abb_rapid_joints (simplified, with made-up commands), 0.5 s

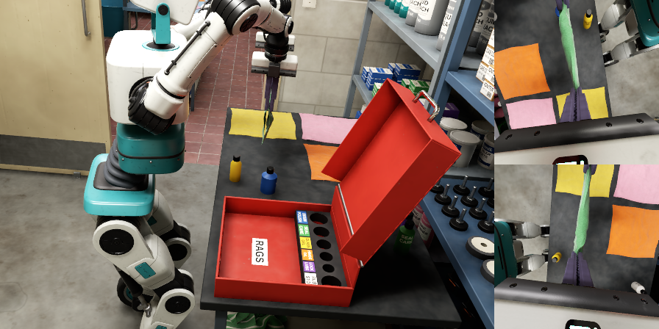R joints 147 9 -127 98 -30 63 -20, 395 1 241, 3 14 -99, 97 -22 0, 2. L joints 111 47 -88 98 -67 100 -48, 440 200 241, -3 -14 -99, -98 22 0, 2. Torso joints 325. Base. Camera 82 -1236 780, 18 84 -51, 98 -16 9
T_ROB_R: MoveAbsJ [147.1,9.2,-126.9,98.3,-30.2,62.6,-19.7], v10, fine, tool0;
T_ROB_R: g_MoveTo 2.4;
T_ROB_L: MoveAbsJ [111.3,47.0,-87.9,97.7,-66.7,99.9,-48.2], v10, fine, tool0;
T_ROB_L: g_MoveTo 2.4;
Set_torso [325.2];
Set_base [0.0,0.0,0.0];

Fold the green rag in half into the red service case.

T_ROB_R: MoveAbsJ [147.2,9.3,-126.8,98.1,-30.2,62.9,-19.7], v10, fine, tool0;
T_ROB_R: g_MoveTo 0.0;
T_ROB_L: MoveAbsJ [111.4,46.9,-87.8,97.6,-66.6,100.1,-48.2], v10, fine, tool0;
T_ROB_L: g_MoveTo 0.0;
Set_base [0.1,0.0,0.0];
